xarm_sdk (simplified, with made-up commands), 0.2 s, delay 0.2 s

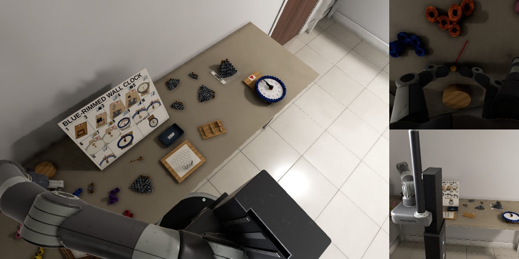R 418 -609 11, 0 1 -100, 91 -41 0, 20, tips 0 -23 158, 30 125 157, 0 21 160, -30 124 157. Base. Camera 95 -117 1049, -33 -29 -90, -77 64 8
arm.set_servo_cartesian([418.2, -608.6, 11.3, -179.9, -0.3, 65.8])
arm.set_gripper_position(113)
arm.move_thumb(0.0, -22.9, 157.5)
arm.move_index(30.3, 124.9, 156.6)
arm.move_middle(0.0, 20.8, 159.6)
arm.move_ring(-30.3, 124.4, 156.9)
base.move(0.0, 0.0, 0.0)

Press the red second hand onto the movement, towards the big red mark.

arm.set_servo_cartesian([418.6, -608.8, 9.8, -180.1, -0.2, 65.9])
arm.set_gripper_position(68)
arm.move_thumb(0.0, -17.9, 157.5)
arm.move_middle(0.0, 16.8, 159.6)
arm.move_ring(-30.3, 124.5, 156.8)
